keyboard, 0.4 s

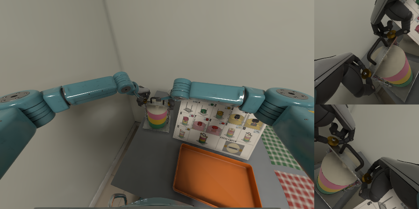R 76 436 415, 0 100 0, 2 0 100, 12, tips 16 28 108, 18 66 108, 6 45 72. L -75 440 443, 0 100 0, -49 0 -87, 13, tips 17 -27 106, 17 -66 108, 6 -45 63. Base. Head 0 46. Camera 629, 0 72 69, 100 0 0

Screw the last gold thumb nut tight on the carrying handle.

R> z6 thumb -6 -5 0 index 5 6 0 L> x13
